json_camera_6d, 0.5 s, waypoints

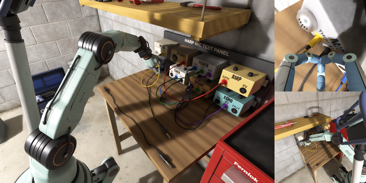R 149 -139 1010, 56 49 66, 72 9 -68, 1, tips 0 -9 133, 7 3 129, -7 7 134. Base. Camera 535, -6 -80 -60
{"arm": {"position": [0.149, -0.139, 1.010], "rotation": [0.396, -0.866, 0.306, 0.725, 0.090, -0.683], "gripper": 0.001, "thumb": [0.000, -0.009, 0.133], "index": [0.007, 0.003, 0.129], "middle": [-0.007, 0.007, 0.134]}, "base": [0.000, 0.000, 0.000]}

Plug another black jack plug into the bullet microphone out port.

{"arm": {"position": [0.142, -0.136, 1.004], "rotation": [0.400, -0.864, 0.306, 0.724, 0.093, -0.684], "gripper": 0.027, "thumb": [0.000, -0.025, 0.133], "index": [0.019, 0.011, 0.133], "middle": [-0.018, 0.010, 0.132]}, "base": [0.000, 0.000, 0.000]}
